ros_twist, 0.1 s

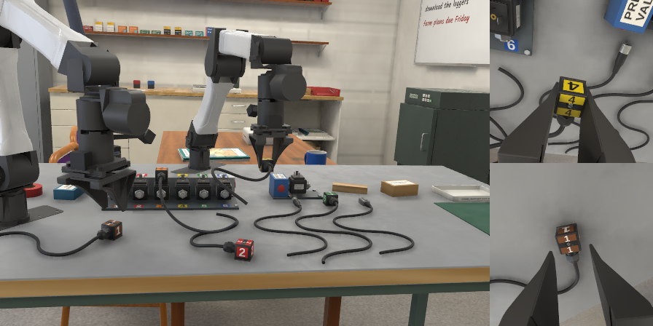R 281 -228 65, 1 1 -100, 97 22 1, 38. L 410 99 105, 6 -3 -100, 75 66 2, 27. Camera 904 -769 331, -52 82 -22, 84 54 4

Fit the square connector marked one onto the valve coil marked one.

right_twist: {linear: {x: -0.019, y: -0.004, z: -0.083}, angular: {x: -0.01, y: 0.03, z: 0.02}}
right_gripper: {position: 0.038}
left_twist: {linear: {x: 0.000, y: 0.000, z: 0.000}, angular: {x: 0.00, y: 0.00, z: 0.00}}
left_gripper: {position: 0.017}
